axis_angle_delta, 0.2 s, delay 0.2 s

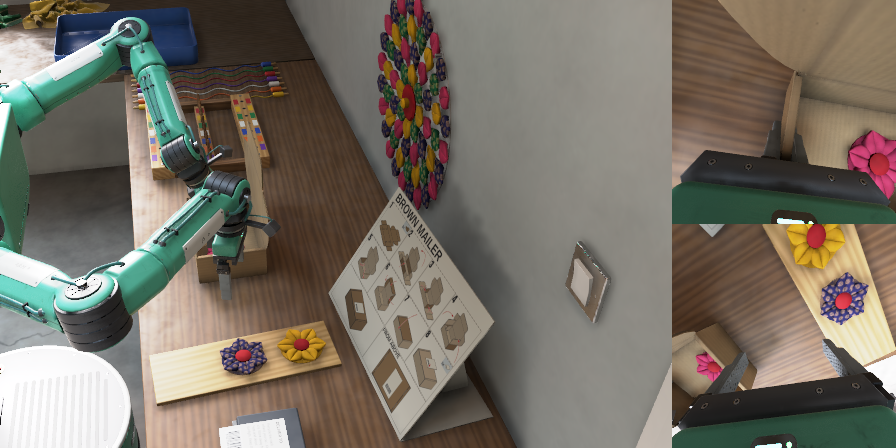R 574 -264 920, 0 0 -100, -33 -95 -1, 110. L 599 93 821, 48 1 -88, 2 -100 0, 9. Base. Camera 477 -1476 1963, 20 77 -60, 97 -23 3

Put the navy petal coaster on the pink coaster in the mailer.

right position: -0.3 -10.8 -3.0; rotation: -0.94 0.21 -0.28 0.3
left position: 0.1 0.0 -0.3; rotation: 0.01 -0.99 0.12 1.4; gripper: 0.8
base: 0.0 0.0 0.0
